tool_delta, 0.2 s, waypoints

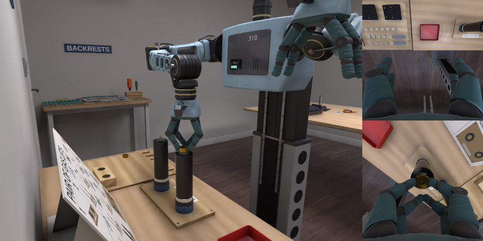R 11 216 668, 0 100 0, -97 0 24, 19, tips 19 -18 130, 19 18 130, -19 6 129, -19 -4 129. L 243 3 448, 0 100 0, -51 0 86, 112, tips 19 66 131, 19 -66 131, -19 -66 131, -19 66 131. Base. Camera 416, 0 21 98, 100 0 0

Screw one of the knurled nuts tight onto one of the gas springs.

R502490502500499561485t500519492i500470485m500474484r500525483 L500500500 B500500500
